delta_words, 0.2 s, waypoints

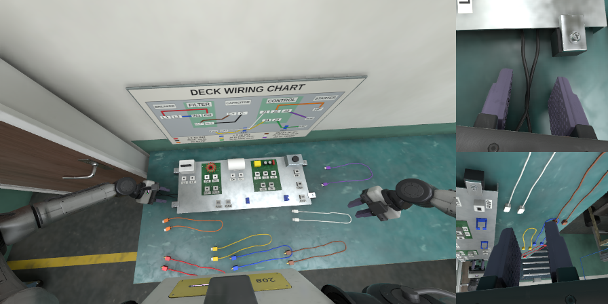R 481 610 8, -44 87 -24, 48 0 -88, 28. L -301 744 69, 65 75 -11, -16 -1 -99, 40. Base. Head -4 69. Camera 766, 0 93 36, 100 0 0

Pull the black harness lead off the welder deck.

R left 1 tipaway 0 L left 1 down 1 near 1 tipaway 0 B500500500
